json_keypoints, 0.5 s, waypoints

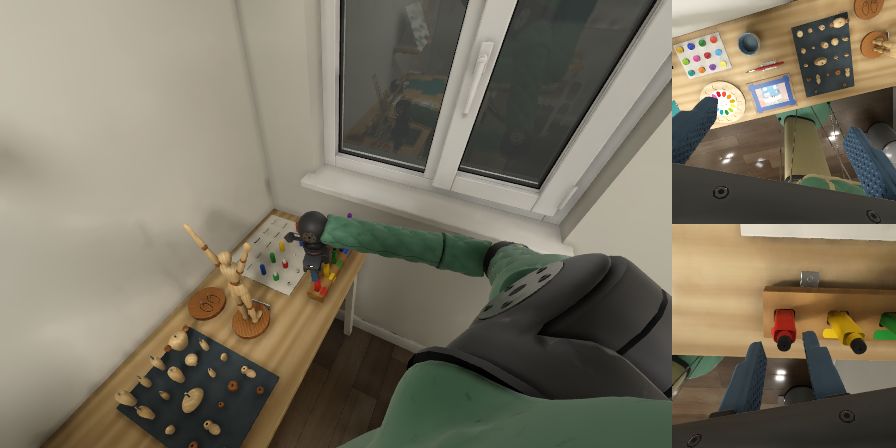R 604 -329 905, 0 0 -100, 68 -73 0, 33. L 563 309 1551, 0 0 -100, 0 -100 0, 110. Base. Head -37 43. Camera 127 -49 1652, 58 -43 -69, -60 -80 0
{"right": {"points": [604.2, -329.2, 1024.7, 585.7, -309.8, 904.8, 621.7, -348.5, 904.6]}, "left": {"points": [563.1, 309.1, 1670.7, 562.8, 244.1, 1550.7, 562.8, 374.1, 1550.7]}, "base": [0.0, 0.0, 0.000], "head": [-0.640, 0.759]}

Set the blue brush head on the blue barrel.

{"right": {"points": [699.0, -360.7, 1042.8, 678.5, -342.4, 922.9, 718.9, -377.2, 922.6]}, "left": {"points": [563.5, 309.4, 1670.5, 563.3, 244.3, 1550.6, 563.2, 374.3, 1550.5]}}
